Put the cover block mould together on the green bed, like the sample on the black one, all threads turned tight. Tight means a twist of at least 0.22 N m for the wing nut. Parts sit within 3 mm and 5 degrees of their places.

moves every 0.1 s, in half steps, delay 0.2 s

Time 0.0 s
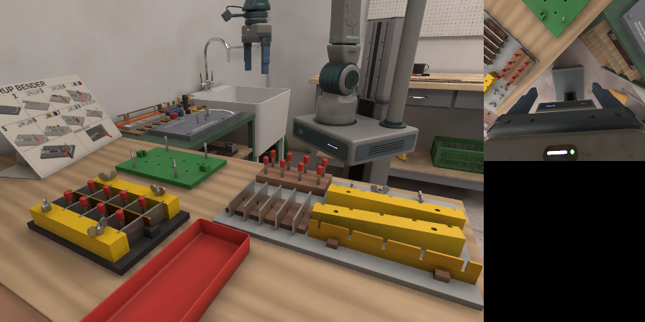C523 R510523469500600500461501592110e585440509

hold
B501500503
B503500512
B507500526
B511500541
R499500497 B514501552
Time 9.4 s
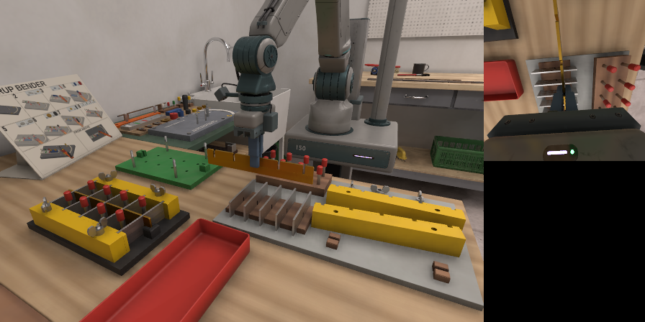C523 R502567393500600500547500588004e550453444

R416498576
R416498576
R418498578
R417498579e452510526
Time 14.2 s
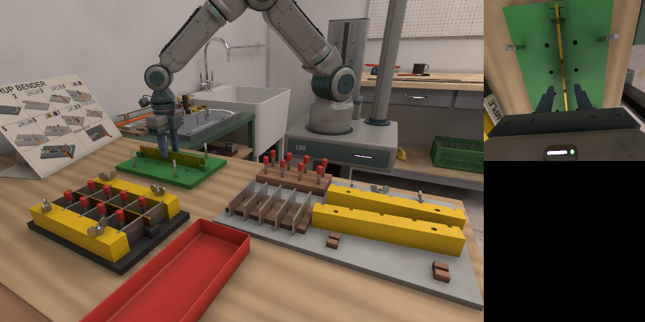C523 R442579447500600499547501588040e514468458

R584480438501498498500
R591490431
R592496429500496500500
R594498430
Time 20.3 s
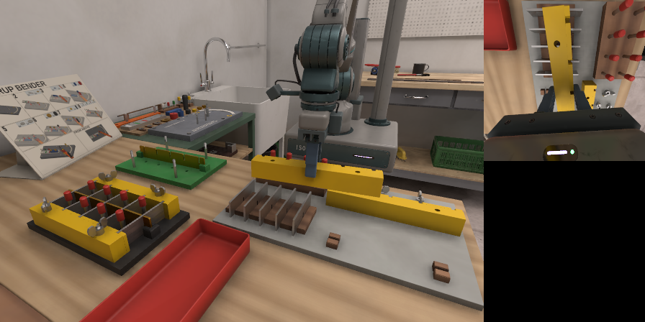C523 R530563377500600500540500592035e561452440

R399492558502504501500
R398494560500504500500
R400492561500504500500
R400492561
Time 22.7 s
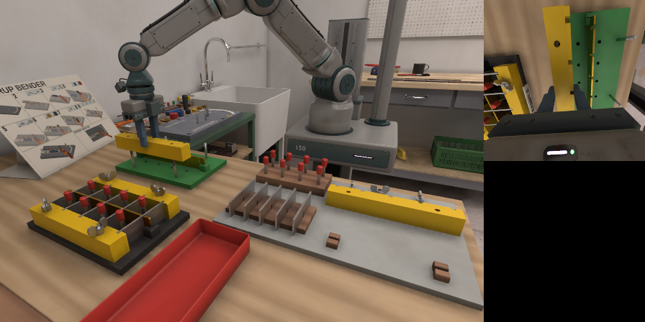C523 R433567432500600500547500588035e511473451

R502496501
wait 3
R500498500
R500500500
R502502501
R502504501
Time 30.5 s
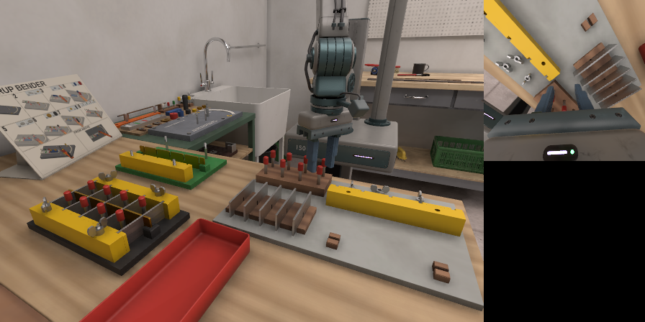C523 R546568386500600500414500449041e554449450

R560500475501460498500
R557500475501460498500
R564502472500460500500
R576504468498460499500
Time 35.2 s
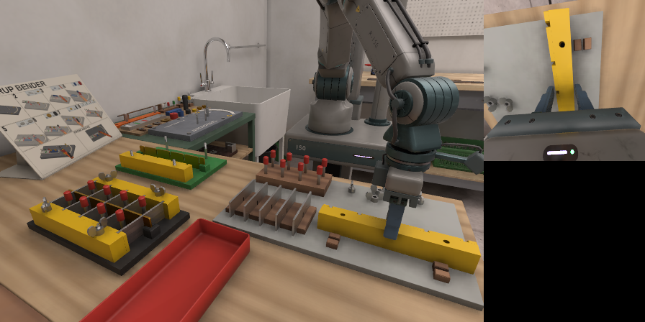C523 R567584350500600500449500414041e552471418

hold
R499500502500500500460
hold
hold
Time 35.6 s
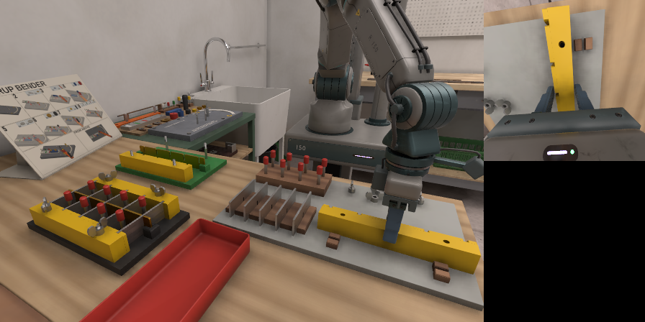C523 R567584350500600500449500414040e552471418

hold
R500490500
R500474500
R496446502500504500500
R488416511500512500500
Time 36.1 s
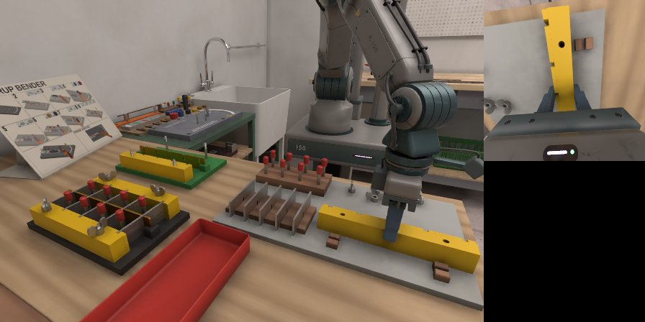C523 R567584351500600500449500414035e552470419

R476404522500522500500
R464418536500532500500
R456444545500538500500
R452468547500540500500
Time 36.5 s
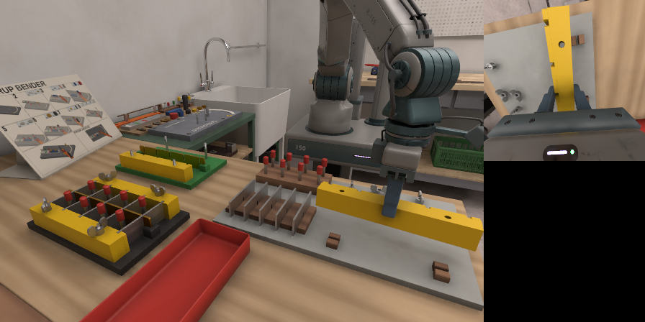C523 R564568354500600500440500420035e553461429

R451482549500540500500
R450492551500540500500
R450496551500540500500
R450496551500540500500
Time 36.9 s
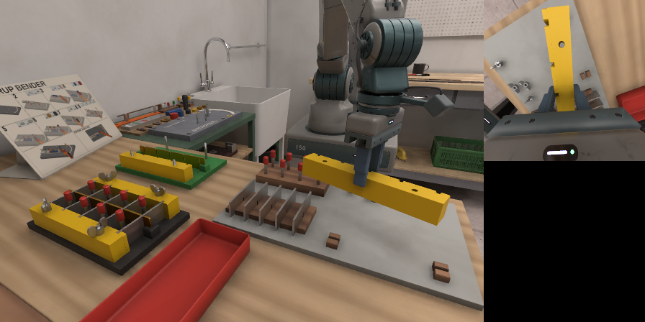C523 R554562363501600500420500440035e553455438

R451496549500540500500
R449496548502540501500
R451496549502540501500
R451496549500540500500
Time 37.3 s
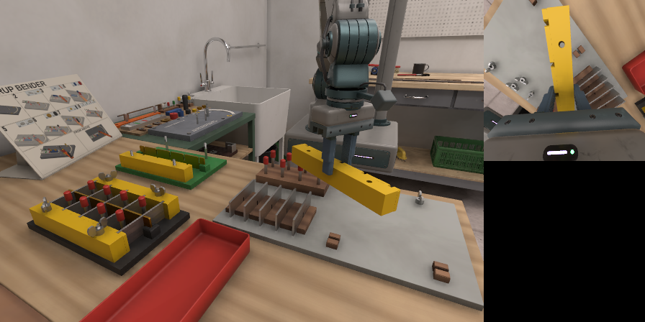C523 R543562373501600499406500465035e553451445

R451494549500540500500
R451494549500540500500
R451496549502540501500
R451496549500540500500
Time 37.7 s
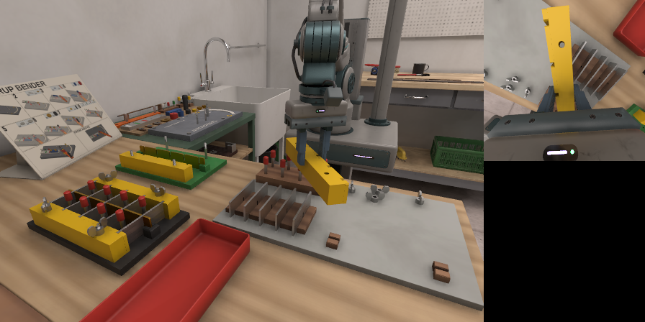C523 R533561383500600500400500494035e553449451

R451496549500540500500
R450496551500540500500
R451496549502538501500
R451496549500538500500
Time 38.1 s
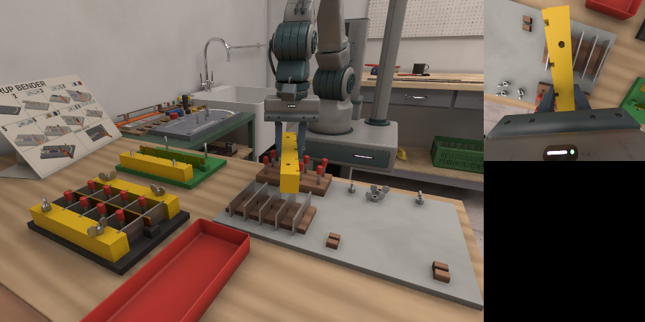C523 R523561393500600500403500522035e553447456

R451496549500540500500
R451496552500540500500
R451494549502540501500
R451494549502540501500
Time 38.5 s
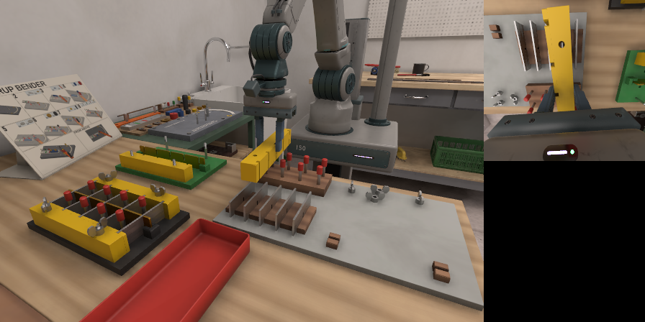C523 R512561403500600500413501549035e552446459

R451496549500540500500
R451496549499540502500
R451496549499540502500
R451496549500540500500
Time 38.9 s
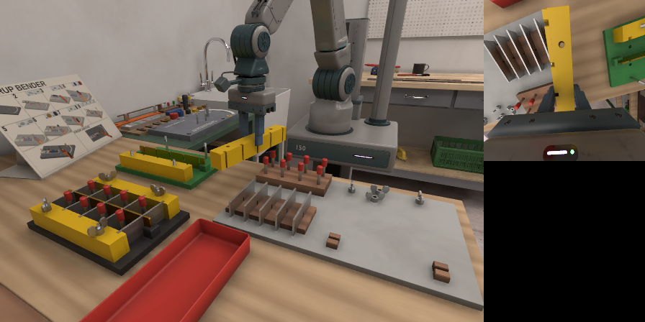C523 R502560413500600500430500572035e550446462

R451496549500540500500
R451496549500540500500
R451496549500540500500
R451496549500540500500
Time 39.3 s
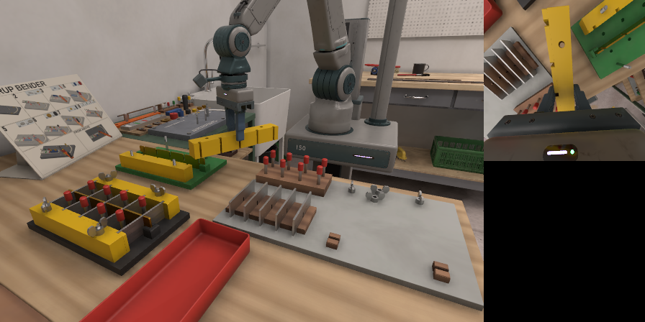C523 R492560423500600500454500589035e547446463

R451496549500540500500
R451496549502540501500
R451496549502540501500
R452494547500540500500
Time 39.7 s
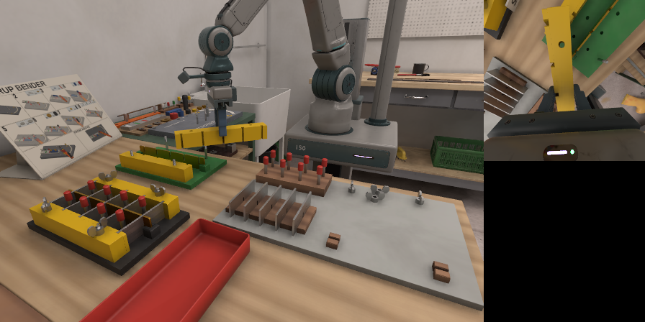C523 R482560433500600500481500598035e543447464

R451496549500540500500e473508511
R451496549500540500500e472510510
R450496551500540500500
R451496549499540502500
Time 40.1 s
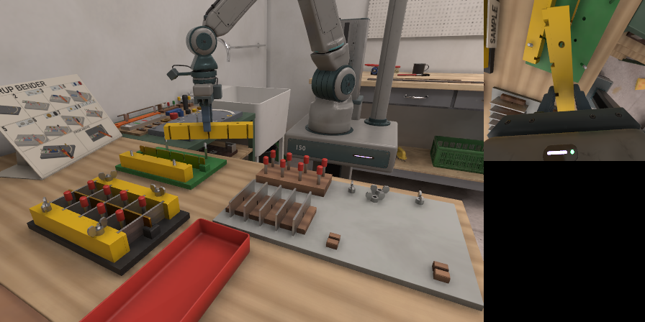C523 R471559443500600500510500600035e538449465

R444496556501538503500
R434498567502536501500
R433508566500528500500
R441520557500516500500
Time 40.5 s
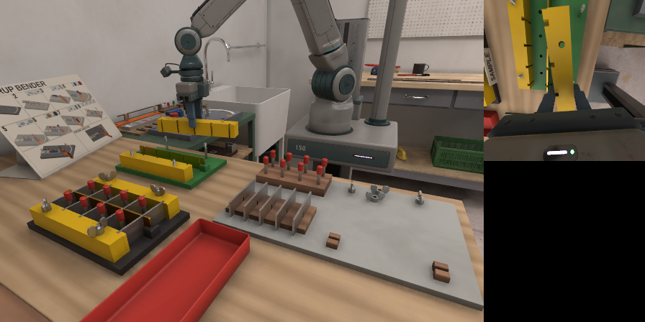C523 R460559453500600500537500593035e531453466

R462530540500506500500
R482534520
R497528505
R501514498
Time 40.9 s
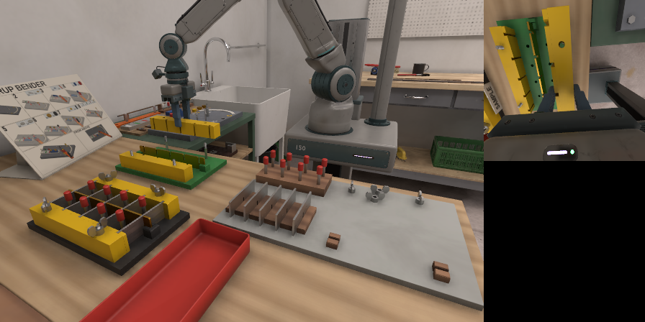C523 R449564464501600500547500588035e522458467

hold
R501498498
hold
hold
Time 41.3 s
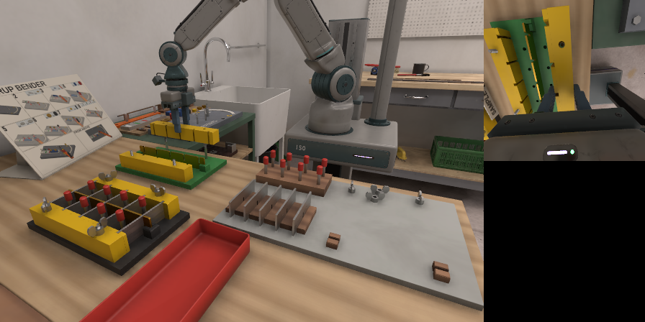C523 R449567464500600500547500588035e522458467

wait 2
R500498500
R499500502500502500500
R499502502
R500504500
R500506500
R500508500
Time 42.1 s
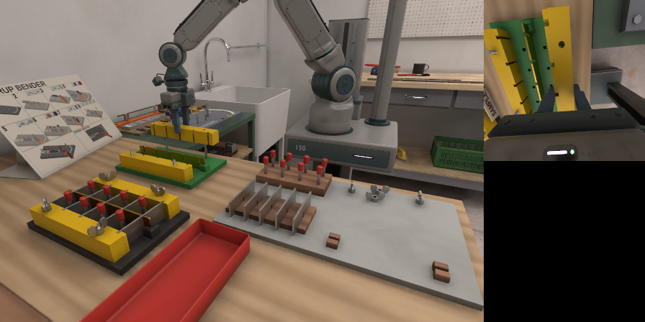C523 R449568464500600500548500588035e521459466

R500510500
hold
R503502499
hold
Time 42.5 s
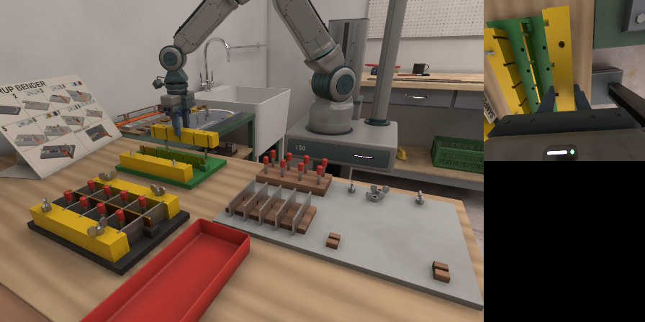C523 R449571464500600500547500588035e520460466

hold
R500510500
R500524500
R500536500
